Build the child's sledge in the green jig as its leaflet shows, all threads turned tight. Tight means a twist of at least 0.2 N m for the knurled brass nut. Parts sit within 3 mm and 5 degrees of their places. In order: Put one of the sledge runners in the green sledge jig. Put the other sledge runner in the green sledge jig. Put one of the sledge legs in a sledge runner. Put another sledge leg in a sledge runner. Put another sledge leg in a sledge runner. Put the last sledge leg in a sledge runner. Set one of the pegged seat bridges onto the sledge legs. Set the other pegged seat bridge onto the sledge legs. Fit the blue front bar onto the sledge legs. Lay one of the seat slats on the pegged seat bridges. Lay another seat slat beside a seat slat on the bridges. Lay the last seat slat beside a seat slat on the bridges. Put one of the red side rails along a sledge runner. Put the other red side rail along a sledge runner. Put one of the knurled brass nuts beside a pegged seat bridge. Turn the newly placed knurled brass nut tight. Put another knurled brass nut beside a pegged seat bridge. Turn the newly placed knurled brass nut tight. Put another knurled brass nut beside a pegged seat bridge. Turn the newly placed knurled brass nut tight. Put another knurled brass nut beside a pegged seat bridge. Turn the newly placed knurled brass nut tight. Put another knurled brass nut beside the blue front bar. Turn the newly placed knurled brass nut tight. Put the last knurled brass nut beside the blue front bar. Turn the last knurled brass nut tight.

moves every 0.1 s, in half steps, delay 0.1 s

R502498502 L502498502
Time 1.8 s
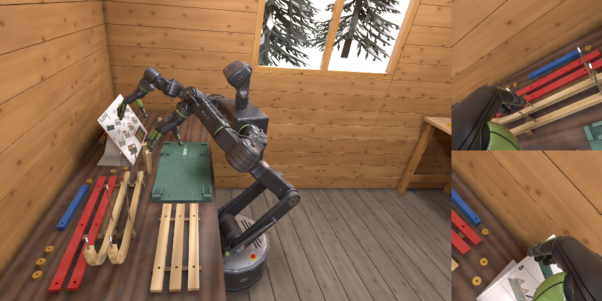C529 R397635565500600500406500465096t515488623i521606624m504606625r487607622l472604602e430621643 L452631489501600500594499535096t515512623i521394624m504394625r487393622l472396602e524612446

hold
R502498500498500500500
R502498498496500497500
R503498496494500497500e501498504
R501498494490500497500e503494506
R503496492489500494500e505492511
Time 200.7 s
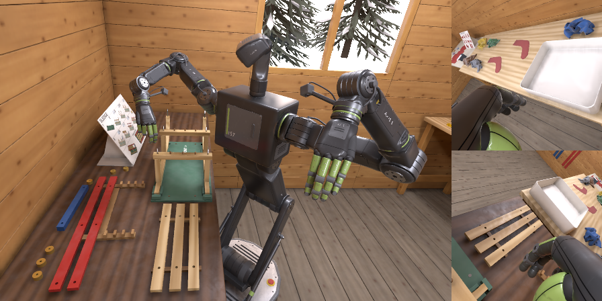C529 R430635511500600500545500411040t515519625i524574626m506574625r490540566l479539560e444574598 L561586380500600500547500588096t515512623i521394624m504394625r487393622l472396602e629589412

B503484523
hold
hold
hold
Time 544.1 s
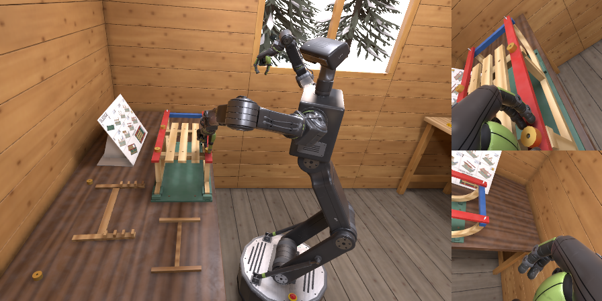C529 R559588650500600500412500548034t515522625i524571626m506572626r490540566l478539560e626597660 L493654530500600500527500404031t515476625i524430625m506430626r490460566l479461560e519575441

L505498498500452500500e503484510
L503498499500446500500e493522495
L500498500500442500500e485548490
L498498499502440501500e482554497
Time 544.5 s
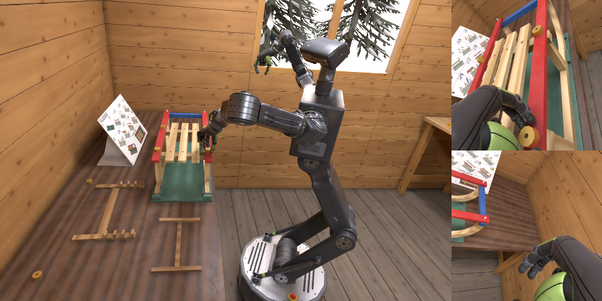C529 R559588650499600500412500548034t515522625i524571626m506572626r490540566l478539560e625597660 L493654530500600499560499420031t515476625i524430625m506430626r490460566l479461560e520571442

L498498499502422501500e474552518
L498496499501402498500
L499496502501390498500
L499498502500388500500e466496607
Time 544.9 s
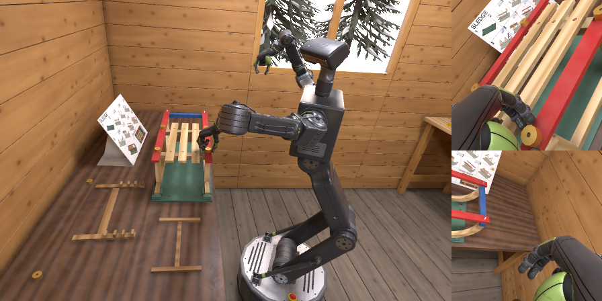C529 R559588650500600500412500548034t515522625i524571626m506572626r490540566l478539560e625597660 L492654530501600500595499470031t515476625i524430625m506430626r490460566l479461560e514581446

L502500501500388500500e474492610
L501498498498388499500t500496500i500504500m500504500e482492605
L500498496498388499500t500495500i500505500m500506500e489500599
L502498494499390497500t500495500i500505500e495504584
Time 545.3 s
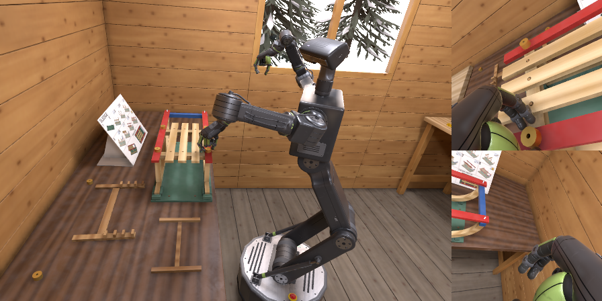C529 R559588650500600500412500548034t515522625i524571626m506572626r490540566l478539560e625597660 L492654530500600501587500550027t515474625i524432625m506432626r490460566l479461560e509580468

L503500497499424497500t500495500i500505500m500506500
L503498499498468499500t500498499i499501500m500502499
L503498497500494500500t501494498i499502499m500504498r500500499l500500499
Lt501490497i499504499m500507497r500500497l501500497
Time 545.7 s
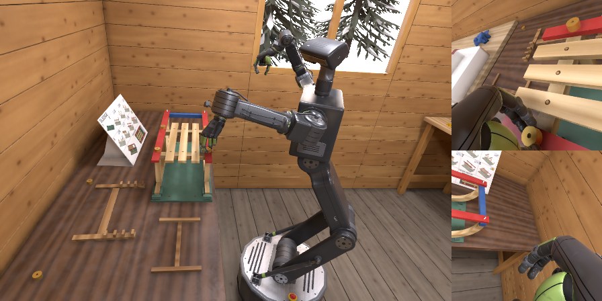C529 R559588650500600500412500548034t515522625i524571626m506572626r490540566l478539560e625597660 L492654530500600500557501582021t515471624i524436626m506434626r490460566l479461560e508581479

L501498496500504500500t501488497i499505498m500508497
L503498499500538500500i499506498r500500497l501499497e504484484
L503498499500580500500t500492498i500503499m499506498r500500497l501500497
L503498499500606500500i500504499r500500497
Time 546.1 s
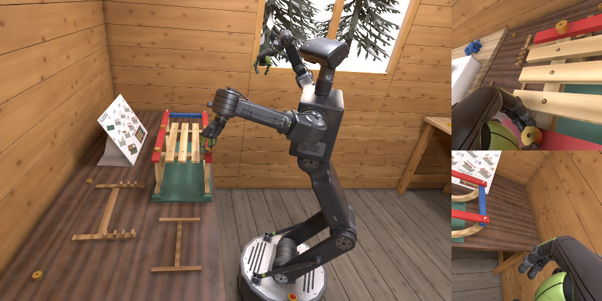C529 R559588650500600500412500548034t515522625i524571626m506572626r490540566l478539560e625597660 L492654530500600500572500570019t515469624i523436625m506435626r490460562l479461556e508580478

L503498499500610500500t500491498m500507498r500500497l500500498e511490412
L503498497502612501500t500490497i499505499m500507497r500500497l500500498
L505498498502612501500t500489497m500508497e526500396
L505500498499610502500t500490497i499504499m500507497r500499498l500499498
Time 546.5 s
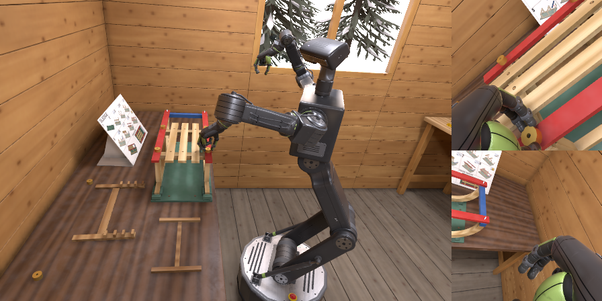C529 R559588650499600500412500548034t515522625i524571626m506572626r490540566l478539560e625597660 L492654530501600500600499496018t516469624i524437625m506435626r491460559l479461553e511578460

L503500497499608502500t500489497i499505499
L503500497500594500500e529494438
L503500497500576500500t499489497r499499499l500499499
L503500497500566500500m500508497
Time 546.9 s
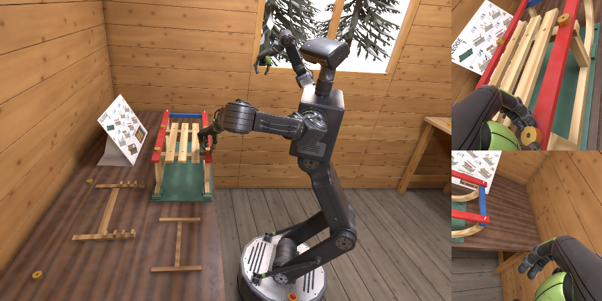C529 R559588650500600500412500548034t515522625i524571626m506572626r490540566l478539560e626597660 L493654530500600499571499430018t515469624i523437625m506435625r491459557l479460552e517578442

L503500497500560500500
L501498496500558500500r500498499l500499500e503514488
L501498496500556500500t500490498i500503499m500507498e497544481
L501498496502556501500t500492498e493560484
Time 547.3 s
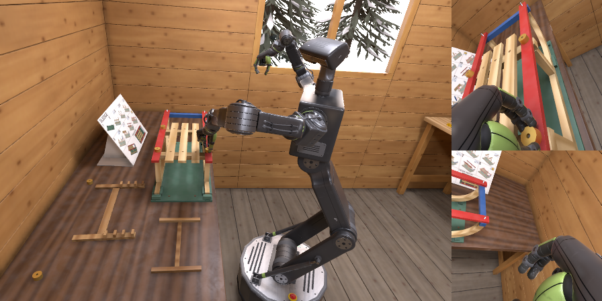C529 R559588650500600500412500548034t515522625i524571626m506572626r490540566l478539560e626597660 L493654530500600499534499406018t514470624i523437625m506435625r490458556l478459551e519577439

L501500496500560500500t500493498i500502499m500506498e490566494
L501500496500572500500e481582510
Re502498501 L501498496500584500500t500492498e477582525
L501500496500596500500t500490497i499503499
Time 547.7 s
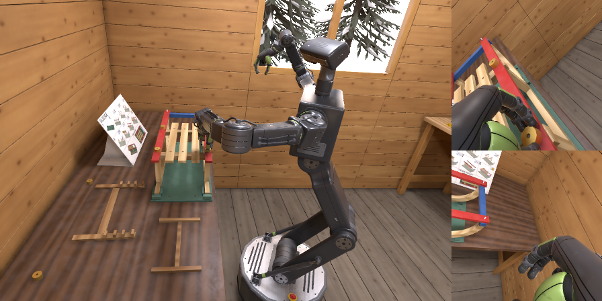C529 R559588650500600500412500548034t515522625i524571626m506572626r490540566l478539560e625597660 L493654529500600499487500401019t515470624i524437625m506435626r490457556l478458551e517592437

L501500496500604500500t500489497i499504499m500507497
L501498496499610502500t500489497m500508497
L501498496499614502500e467506601
L501500496500614500500e471490607
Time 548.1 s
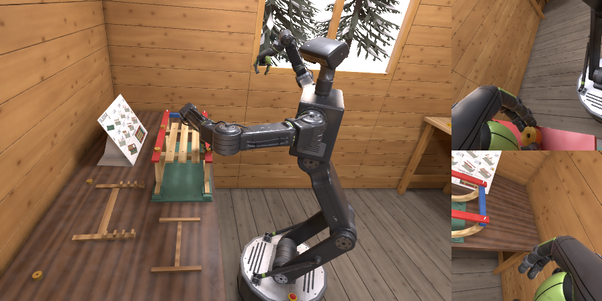C529 R559588650500600500412500548034t515522625i524571626m506572626r490540566l478539560e626597660 L492654529500600500422500438018t515470624i523437625m506435626r490457556l478458551e510601451

L501498498497614501500
L501498498497612503500e488488601
L501498498499612502500m500506498e497468589
Re497500501 L501498498499612502500t499494499i500501500m500503499e502448582
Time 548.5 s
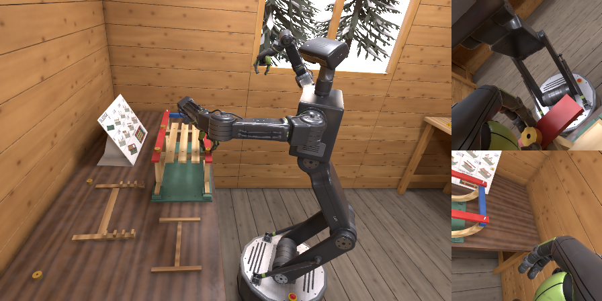C529 R559588650500600500412500548034t515522625i524571626m506572626r490540566l478539560e625597660 L492654529501600501401500516018t516470624i523438625m506436625r490457556l478458551e506599472

L500498500499612504500t499500500i500499500m500499500e505454569
L500498500497584503500t499502500i500497500m500497500
L501498498497540501500t499504500i500496500m500495500
Lt499504500i500496500m500495500
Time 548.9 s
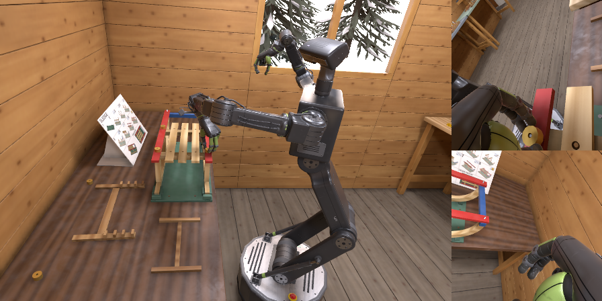C529 R559588650499600500412500548034t515522625i524571626m506572626r490540566l478539560e625597660 L492654530501600500433501574023t516473625i524435625m506434625r490457556l478458551e506591485

hold
Lr500502502l500501501
Li500499500r500501504l500500503
Li500499500l500501503
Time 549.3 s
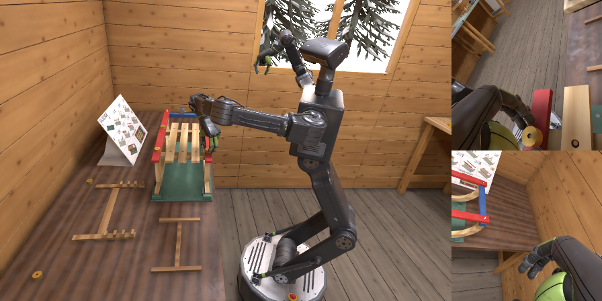C529 R559588650500600500412500548034t515522625i524571626m506572626r490540566l478539560e625597660 L492654529501600500434501575030t515476625i524432625m506430626r490458557l478459552e507591485

L500498496i500499500r500501506l501502506
hold
Lr500501505l500500503
Lr500500502l500500502
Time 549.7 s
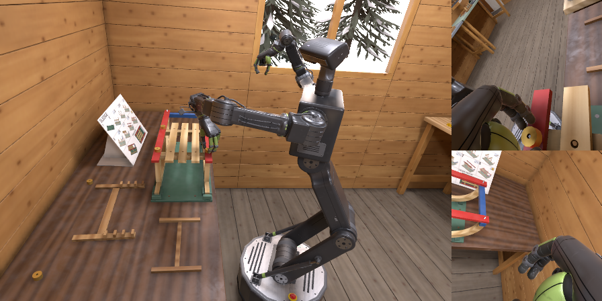C529 R559588650500600500412500548034t515522625i524571626m506572626r490540566l478539560e625597660 L491654529501600500434501575030t515476625i524431625m506430626r490460564l479461558e506591485

Lr500500502
L501498496500490500500
L501498496502450501500e499500487
L502500494502410501500
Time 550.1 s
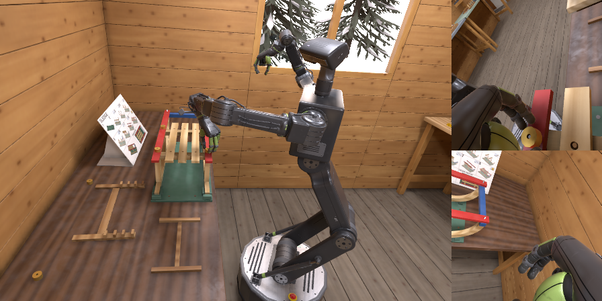C529 R559588650500600500412500548034t515522625i524571626m506572626r490540566l478539560e625597660 L491654529500600500429501571030t515476625i524431625m506430626r490460566l478461559e506591485

L502498494500390500500
L502500494501388498500e499510433
L504498495502388501500
L506496496502388501500e510498405
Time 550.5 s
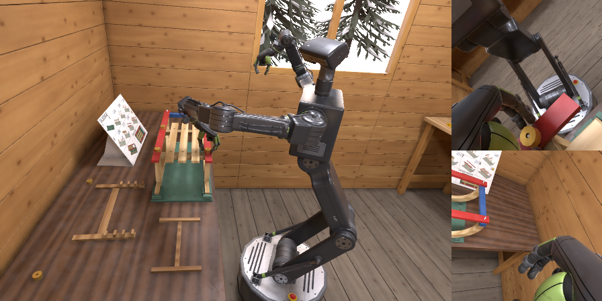C529 R559588650500600500412500548034t515522625i524571626m506572626r490540566l478539560e625597660 L491654529500600500400500500031t515476625i524431625m506430626r490460566l478461559e506593474

L505496498503386499500e517494402
L503498497503388499500
L503498497503386499500e534482404
L503496499502390501500
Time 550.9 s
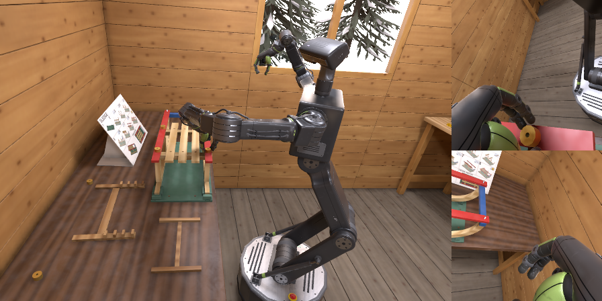C529 R559588650500600500412500548034t515522625i524571626m506572626r490540566l478539560e626597660 L492654529500600499432499426031t515476625i524431625m506430626r490460566l478461559e510592453

L503496499502400501500
L504498501504412501500e529456460
L504498501504424501500
L504496501502438501500
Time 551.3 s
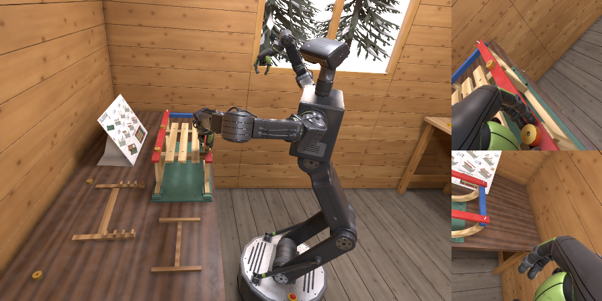C529 R559588650500600500412500548034t515522625i524571626m506572626r490540566l478539560e625597660 L492654529500600499497499400031t515476625i524431625m506430626r490460566l478461559e517584440

L504498501501448498500
L502498501501452498500
L503498499500452500500e507454520
L505498498500450500500e502486507
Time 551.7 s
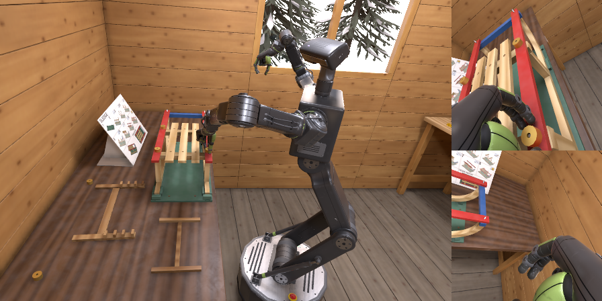C529 R559588650500600500412500548034t515522625i524571626m506572626r490540566l478539560e625597660 L492654529500600499535499406031t515476625i524431625m506430626r490460566l478461559e520573442

L503498499500446500500e493522495
L498498499502442501500e487546490
L498498499502440501500e482552497
L498498499502424501500e475550520
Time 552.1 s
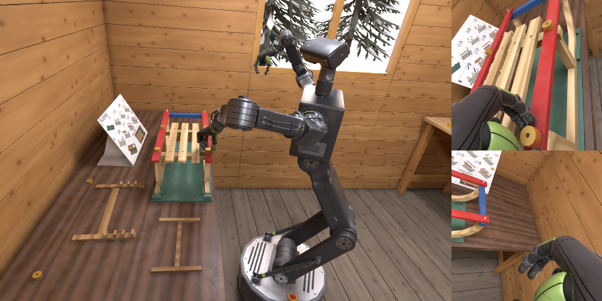C529 R559588650500600500412500548034t515522625i524571626m506572626r490540566l478539560e625597660 L493654530500600500569499427031t515476625i524431625m506430626r490460566l478461559e519575441

L498498499500402500500
L500498500501392498500
L501496503500388500500
L500498500500388500500e473494607
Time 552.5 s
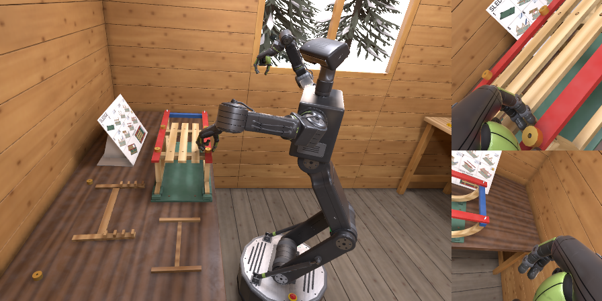C529 R559588650500600500412500548034t515522625i524571626m506572626r490540566l478539560e625597660 L492654530501600500600499490031t515476625i524431625m506430626r490460566l478461559e512582451

L501498498500388500500t500496500i500503500m500504500e483488609
L500498496499386497500t500494500i500504500m500506500
L501500496499390497500i500504500e496498587
L503500497499426497500t500499500i500504501m500506500e503486563
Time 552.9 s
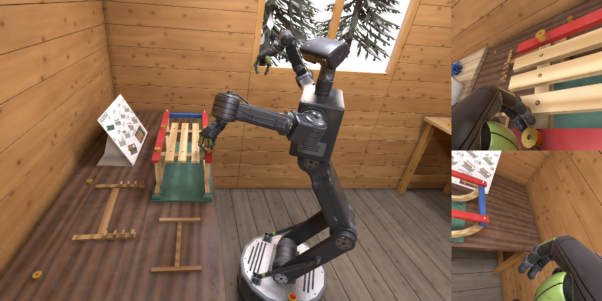C529 R559588650500600500412500548034t515522625i524571626m506572626r490540566l478539560e625597660 L492654530500600501575499567024t515473625i524434625m506434626r490460566l478461559e508581472

L501498496498470499500i500504500
L501498496t500498499i500500499m500502499
Lt500492498i500501499m500504498r500500499
L503498499500500500500t501487497i499502499m500505497r500500497l501500497
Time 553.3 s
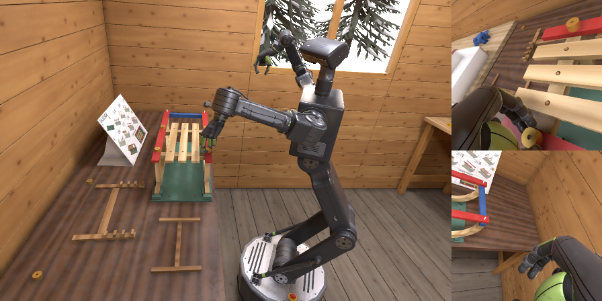C529 R559588650500600500412500548034t515522625i524571626m506572626r490540566l478539560e625597660 L491654530500600500557500582021t515473625i524437625m506436626r490460566l478461559e508579479

Li499504499m500506497
L501498496500516500500t500492498i500502500m500505498r500500497
L501498496500558500500t500492498m500506498r500500497l500500498
L503498499502596501500l500500498e507482438
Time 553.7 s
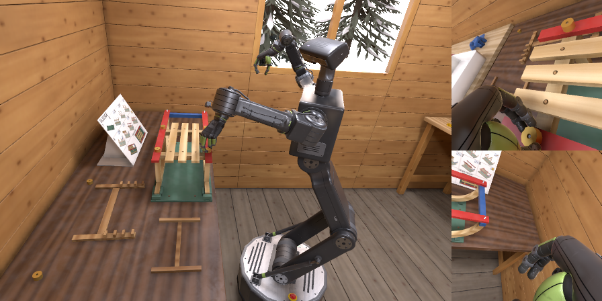C529 R559588650500600500412500548034t515522625i524571626m506572626r490540566l478539560e625597660 L492654530500600500565500576019t516470624i524437625m506436626r490460563l479461556e508579479

L503498497502610501500t500491498r500500497l500499498
L503498497499612502500t500490498i499503499m499506498r500500497l501499498e514490409
L503498497499612502500t500489497i499504499m499507498l500499498
L503498497500612500500t499488496i499504498m500507497r500499498l500499498e528506397
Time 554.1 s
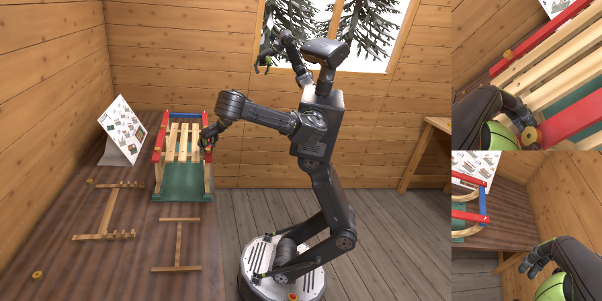C529 R559588650499600500412500548034t515522625i524571626m506572626r490540566l478539560e625597660 L492654530500600499600500506018t517470624i524437625m506436626r490460559l479460554e510576463

L501500496500608500500r500499498l500499498
L501500496500602500500t498489497e531500426
L501498496502584501500r499499499l500499499e526486456
L501498496502568501500
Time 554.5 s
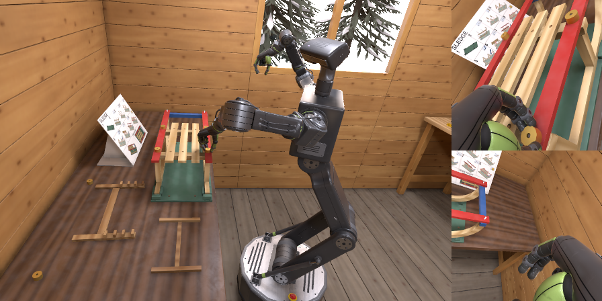C529 R559588650500600500412500548034t515522625i524571626m506572626r490540566l478539560e625597660 L493654530500600499575499434018t516469624i524437624m507436625r491459557l479459551e517577444

L501498496500560500500
L501498496500558500500r500498499e504504489
L500498496500556500500t498493498i500503500m500506498e498532484
L500498496502554501500i500502500e495554481
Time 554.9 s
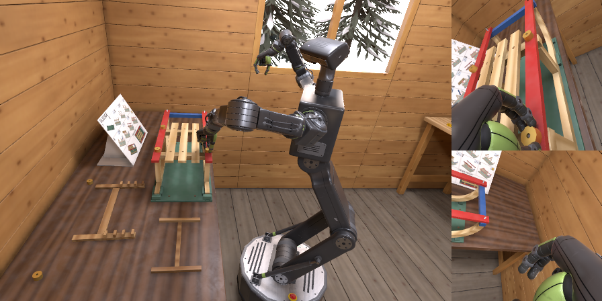C529 R559588650500600500412500548034t515522625i524571626m506572626r490540566l478539560e625597660 L493654530500600499540499408018t516469624i524437624m507435625r490457556l478458551e519575440

L500498496502554501500i499503499e493562486
L500498496500562500500t499491498i499503499e487574495
L500498496500576500500t499490497i499504499m499507498e482582508
L500498494500586500500t499489497m499508497e475576531
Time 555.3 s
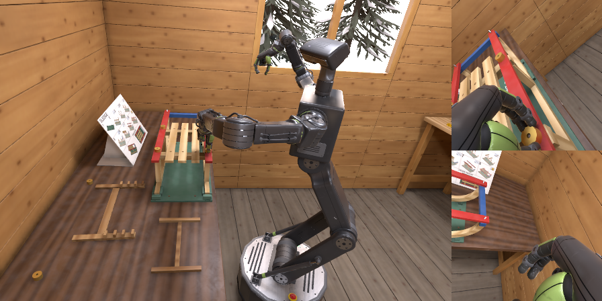C529 R559588650499600500412500548034t515522625i524571626m506572626r490540566l478539560e625597660 L493654529500600499498500400019t516470624i523437625m507435626r490457556l478458551e518588437

L500498496499598502500i499505499
L500500496499608502500
L500500496500612500500t498490497
L500498496498614499500e466502607
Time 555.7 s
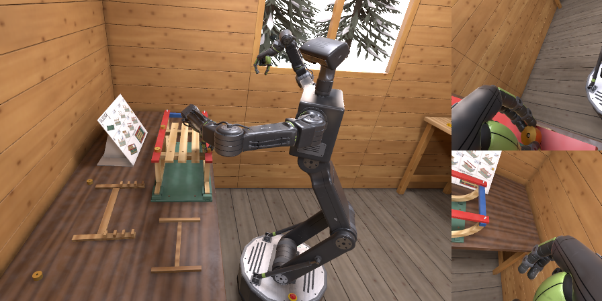C529 R559588650500600500412500548034t515522625i524571626m506572626r490540566l478539560e625597660 L492654529500600501431500428018t516469624i523437625m506435626r490457556l478458551e512600447

L499498497497612501500e474486608
L499498497499612502500
L501498498499612502500e490488597
L500498500499612502500t499492498i500504499m500506498e499462590
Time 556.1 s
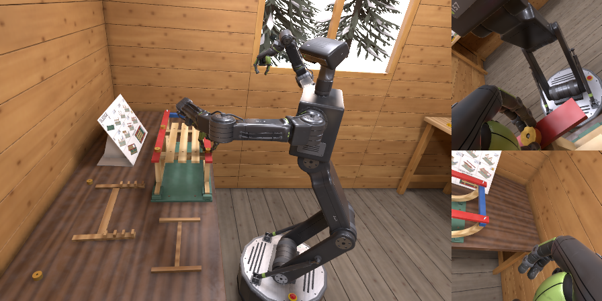C529 R559588650500600500412500548034t515522625i524571626m506572626r490540566l478539560e626597660 L492654529501600501400501502018t515469624i523437625m506435626r490457556l478458551e506599469

Re496504500 L500498500499612504500t500496499i500501499m500502499e504446577
L500498500499608504500t500501500i500499500m500499500e506458561
L500498500497572501500t500502500i500496500m500496500
L501498498498528499500t499504500i500495500m500495500
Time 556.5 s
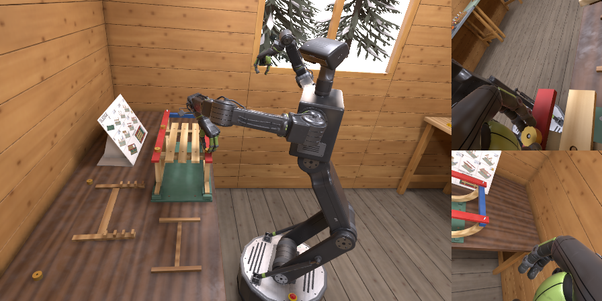C529 R559588650499600500412500548034t515522625i524571626m506572626r490540566l478539560e625597660 L491654529500600500430500572021t516471624i523436625m506434626r490457556l478458551e506591484

Lm500495500
Lm500497500
L501500496501496503500t500502500m500499500r500502503l501502503
L503500497501460503500i500499501l500501503e499504487
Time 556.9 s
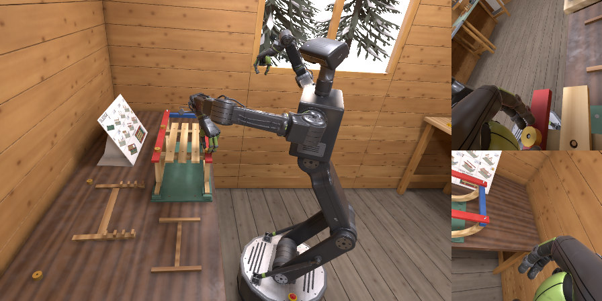C529 R559588650500600500412500548034t515522625i524571626m506572626r490540566l478539560e625597660 L491654529501600500434501575029t515474624i524432625m506429626r490457556l478458551e507591485

L504498495500416500500m500501500r500502507l501502505
L502498494501392498500t500501500i500499500r500500504l500501503e498508452
L500500494503388499500r500501503
L502498494502388501500r500500502l500500502e503502417
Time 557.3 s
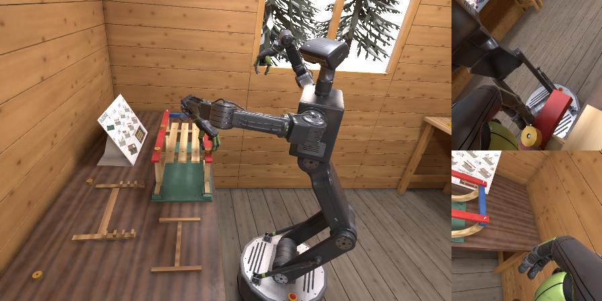C529 R559589650500600500412500548034t515522625i524571626m506572626r490540566l478539560e625597660 L492654529500600500403500524030t515476624i524431625m506430626r490459562l479460556e506592479

L504498495502388501500r500500502
L505496498502388501500r500500502e518492400
L505498498503388499500r500500502l500500502
L503496499503388499500e531484405
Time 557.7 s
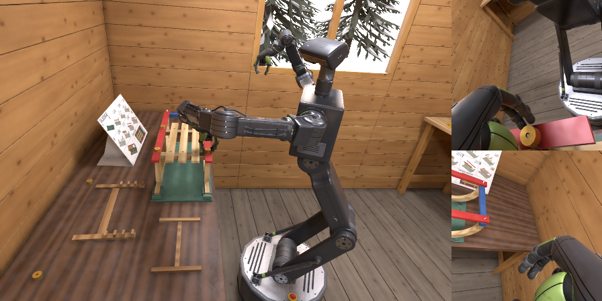C529 R559588650500600500412500548034t515522625i524571626m506572626r490540566l478539560e625597660 L492654529499600499417499445031t515476624i524430625m506430626r490459564l478460558e508592460

L503498499502390501500
L504498500504398501500l501501501e536464430
L504498500504408501500
L502496501502420501500
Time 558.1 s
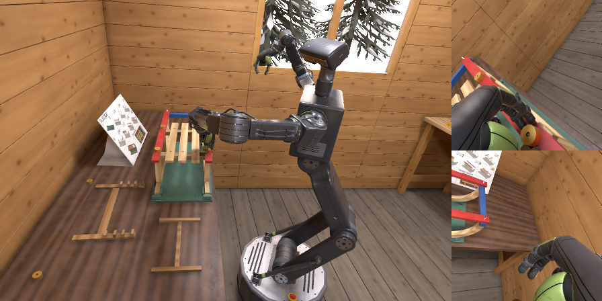C529 R559588650500600500412500548034t515522625i524571626m506572626r490540566l478539560e625597660 L492655529500600499480499402031t515476624i524430625m506430626r490459566l479461560e515587443

L504496501502438501500e516446498
L504498501502450501500
L502498501502454501500e511434526
L503498499501456498500e510442530
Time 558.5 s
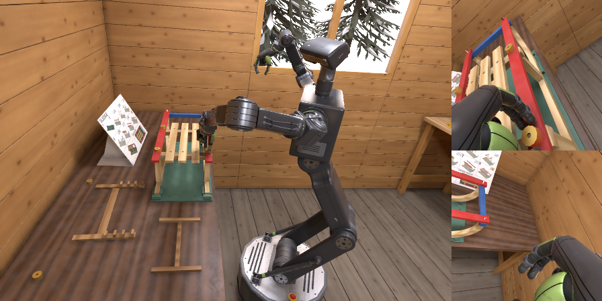C529 R559588650500600500412500548034t515522625i524571626m506572626r490540566l478539560e625597660 L492655529500600499524500403031t515476624i524430625m506430626r490459566l479461560e519575441

L505498498501456498500e506468517
L505500498500452500500e498506499
L501498498500446500500e490536487
L498496499502446501500e485548490
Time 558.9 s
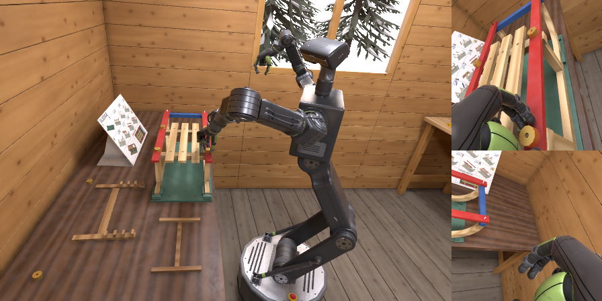C529 R559588650500600500412500548034t515522625i524571626m506572626r490540566l478539560e625597660 L493655529500600499555499417031t515476624i524430625m506430626r490459566l479461560e520568444

L498498499502442501500e481550499
L498498499500422500500e472548521
L498498499501400498500
L499496502502390501500e464502591
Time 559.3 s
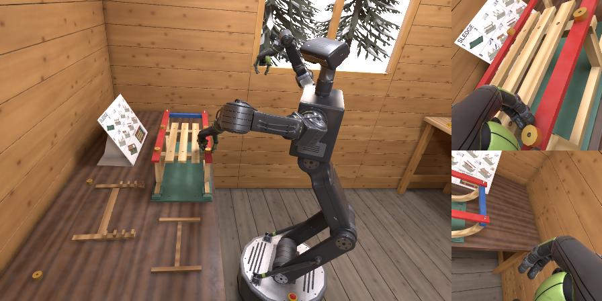C529 R559588650500600500412500548034t515522625i524571626m506572626r490540566l478539560e625597660 L492654529501600500589499455031t515476624i524430625m506430626r490459566l479461560e516579444

L501498503500388500500
L500498500500388500500e476496609
L501500498498388499500t500495500i500504500m501506499e485492604
L501498496499388497500
